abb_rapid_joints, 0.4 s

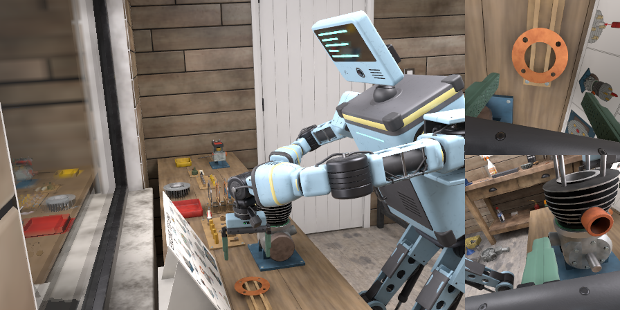R joints 50 71 -51 113 153 -48 78, 383 -193 157, 3 98 -18, 100 -3 0, 0. L joints 113 16 -101 69 91 -77 -44, 599 90 110, 1 -1 -100, 99 -13 1, 110. Torso joints 404. Base. Camera 840 1206 672, -18 -96 -23, -98 20 -6
T_ROB_R: MoveAbsJ [50.4,71.0,-51.4,112.8,153.1,-48.4,77.6], vmax, fine, tool0;
T_ROB_R: g_MoveTo 0.0;
T_ROB_L: MoveAbsJ [113.4,15.8,-100.7,68.6,91.2,-77.1,-44.3], vmax, fine, tool0;
T_ROB_L: g_MoveTo 110.0;
Set_torso [404.4];
Set_base [0.0,0.0,0.0];

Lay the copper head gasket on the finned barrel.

T_ROB_R: g_MoveTo 0.3;
T_ROB_L: MoveAbsJ [109.6,17.8,-101.4,68.7,88.3,-73.8,-39.2], vmax, fine, tool0;
